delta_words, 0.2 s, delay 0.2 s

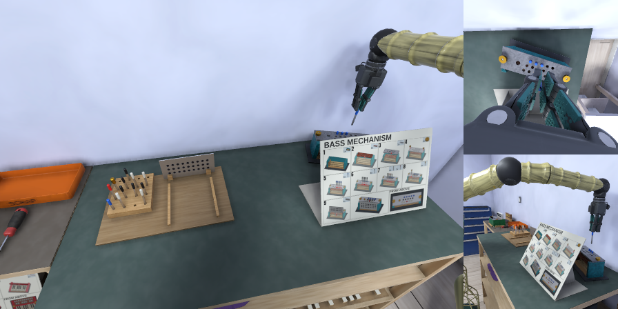R 518 436 814, -2 100 -3, 99 2 -13, 9. Base. Head -5 41. Camera 694, 0 65 76, 100 0 0

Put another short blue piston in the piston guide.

R right 22 down 31 away 9 cw 1 close 1 B500500500
